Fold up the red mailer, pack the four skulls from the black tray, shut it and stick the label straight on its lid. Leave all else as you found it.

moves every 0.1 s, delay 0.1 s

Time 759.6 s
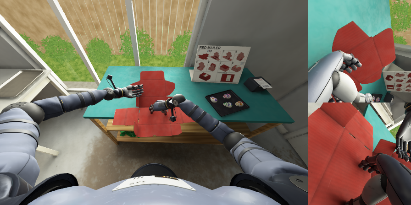C553 R510661347501598518401498516085t515496624i521595626m504596625r488596622l472597606e590617282 L480629379596495529513418445067t515494624i521412626m504412625r488412622l471407606e392580295 E500553

L499503504499500499500l499502501
Rt508529501 L499503506498500499500
L499504508l500502501
L500504508497500500500l501499500
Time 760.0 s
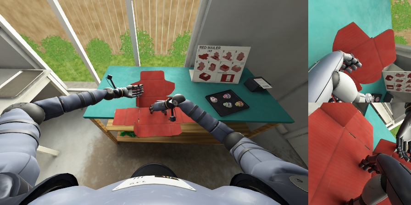C553 R511661347501598518401498517085t515496624i521595625m504596625r488596622l472597606e590617282 L480629380595495529512417446067t515494624i521412626m504412625r488412622l470409608e393580295 E500553

L499504508496500500500l502499500
L499503509497500500500l502502501
Ri499491502 L499504508497500500500
L499504509497500500500l501504502
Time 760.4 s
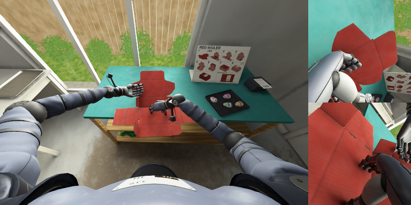C553 R511661347501598518401498517085t515496624i521595625m504596625r488596622l472597606e590617282 L480629382596496529512415449067t515494624i521412626m504412625r488412622l472409608e394580296 E500553

Rt507530500 L499505509497500500500l501502501
L499504508497500500500l500499500
L499503508
Ri500491501 L500503508498500500500
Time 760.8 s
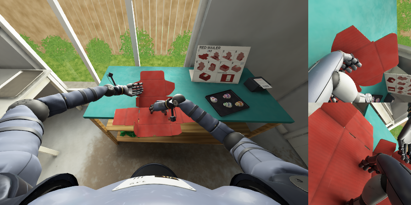C553 R511661347501598518401498516084t515496624i521596626m504596625r488596622l472597606e590617282 L479630384596497529512413453067t515494624i521412626m504412625r488412622l473412610e395579298 E500553

L499503508497500500500
L499503508
Rt507528501 L499503507498500500500
L499504506
